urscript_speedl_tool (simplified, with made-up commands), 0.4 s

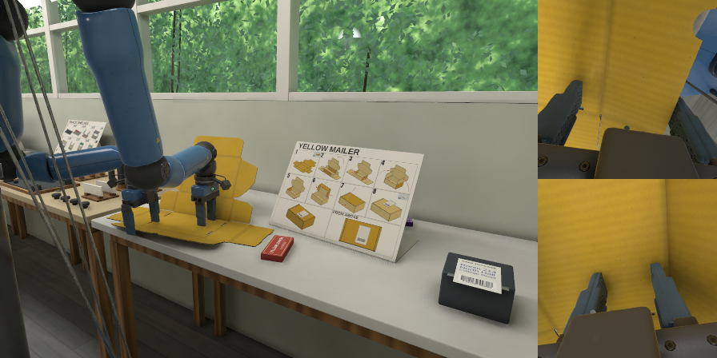R -204 390 1072, 0 100 0, 39 0 92, 50. L -388 382 1001, 3 100 5, -40 6 -91, 94. Base. Camera 405, 0 23 97, 100 -1 0

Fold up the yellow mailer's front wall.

right: speedl(in_tool([0.000, 0.000, 0.000, 0.00, 0.00, 0.00]), a=5)
right: rq_move(119)
left: speedl(in_tool([0.001, -0.072, -0.097, 0.00, 0.00, 0.00]), a=5)
left: rq_move(1)
set_base([0.000, 0.000, 0.000])
